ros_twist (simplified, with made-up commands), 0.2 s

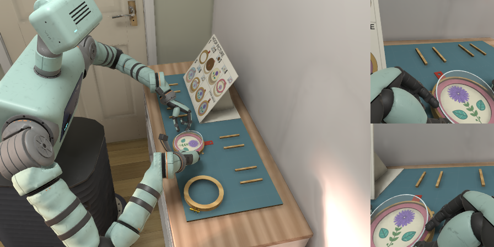R 494 31 41, -19 76 -63, 98 14 -14, 10, tips 13 24 105, 13 55 106, 5 37 63. L 476 150 40, 3 -78 -62, -98 -15 14, 9, tips 12 -24 104, 13 -54 105, 5 -37 62. Base. Camera 508 -733 884, -2 73 -68, 100 4 1

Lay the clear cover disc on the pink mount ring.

right_twist: {linear: {x: -0.009, y: 0.000, z: -0.012}, angular: {x: 0.00, y: 0.00, z: 0.00}}
right_gripper: {position: 0.010}
right_thumb: {thumb_x: 0.000, thumb_y: 0.000, thumb_z: 0.000}
right_index: {index_x: 0.000, index_y: 0.000, index_z: 0.000}
right_middle: {middle_x: 0.000, middle_y: 0.000, middle_z: 0.000}
left_twist: {linear: {x: -0.002, y: -0.003, z: -0.008}, angular: {x: 0.00, y: 0.00, z: 0.00}}
left_gripper: {position: 0.010}
left_thumb: {thumb_x: 0.000, thumb_y: 0.000, thumb_z: 0.000}
left_index: {index_x: 0.000, index_y: 0.000, index_z: 0.000}
left_middle: {middle_x: 0.000, middle_y: 0.000, middle_z: 0.000}
cmd_vel: {linear: {x: 0.000, y: 0.000}, angular: {z: 0.00}}
